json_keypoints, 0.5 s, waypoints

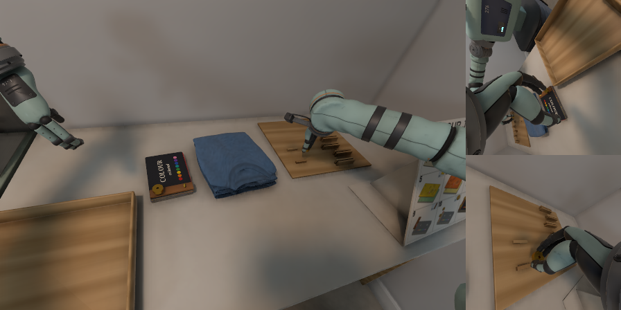R 581 -485 71, 0 -1 -100, 58 -81 1, 17, tips 13 22 105, 18 53 105, 4 52 105. L 648 102 180, 35 -29 -89, 90 35 24, 56, tips 12 -5 104, 18 -74 105, 4 -74 105. Base. Head -24 26. Camera 246 -39 452, 64 -37 -68, -39 -91 13
{"right": {"points": [581.0, -483.8, 190.5, 570.1, -469.8, 70.4, 591.7, -500.1, 70.6], "thumb": [13.3, 22.5, 104.5], "index": [17.9, 52.8, 105.1], "middle": [3.6, 51.8, 105.4]}, "left": {"points": [605.7, 136.3, 287.1, 682.5, 115.2, 189.6, 613.5, 88.3, 171.0], "thumb": [12.4, -4.8, 104.2], "index": [18.1, -73.8, 105.4], "middle": [3.5, -73.7, 105.4]}, "base": [0.0, 0.0, 0.000], "head": [-0.420, 0.455]}

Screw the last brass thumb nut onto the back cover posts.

{"right": {"points": [580.0, -355.4, 197.5, 569.3, -351.4, 77.5, 591.1, -359.4, 77.5], "thumb": [13.4, 37.0, 100.0], "index": [17.4, 44.8, 102.5], "middle": [4.0, 44.9, 102.8]}, "left": {"points": [606.5, 136.4, 286.9, 683.7, 115.5, 189.6, 614.9, 88.1, 170.9], "thumb": [12.4, -4.7, 104.1], "index": [18.0, -74.0, 105.4], "middle": [3.6, -73.9, 105.4]}, "head": [-0.421, 0.454]}
